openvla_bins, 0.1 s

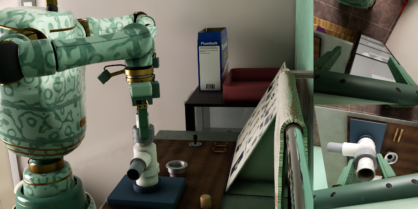R -33 59 1039, 6 96 26, -11 -25 96, 50. L -31 -64 1628, 6 96 26, 14 -27 95, 110. Base. Camera 514, -6 -96 -26

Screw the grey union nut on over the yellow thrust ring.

128 128 128 128 128 128 94 128 128 128 128 128 128 255 128 128 128
